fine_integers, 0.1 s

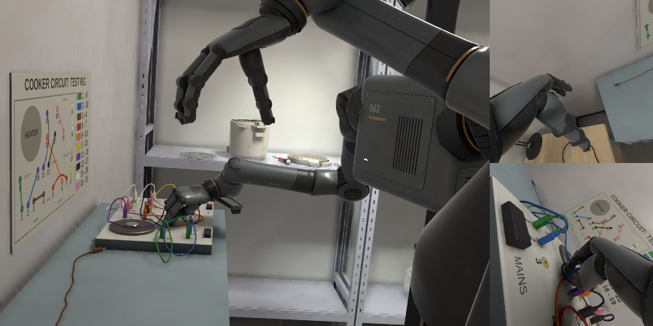R 448 -530 47, 60 -20 -77, 76 44 48, 0, tips 7 43 121, 24 55 125, 6 45 64, -14 43 57. L 547 185 417, 0 0 -100, -100 0 0, 96, tips 17 13 122, 29 -106 123, 6 -107 125, -18 -107 121. Base. Camera 768 812 468, -37 -91 -17, -93 36 8
44826,-52967,4660,13687,20542,2354,0,738,4252,12101,2420,5516,12522,560,4471,6372,-1353,4264,5684,54683,18461,41672,22211,-22209,6,9600,1693,1269,12195,2906,-10599,12349,560,-10691,12459,-1799,-10701,12100,0,0,0

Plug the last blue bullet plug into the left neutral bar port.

44814,-53200,4236,13681,20598,2225,0,1490,3248,12297,2471,6031,12475,560,4459,7250,-1353,4068,6354,54708,18401,41644,22212,-22211,-2,9600,1693,1269,12195,2906,-10599,12348,560,-10691,12459,-1799,-10701,12100,-3,0,0
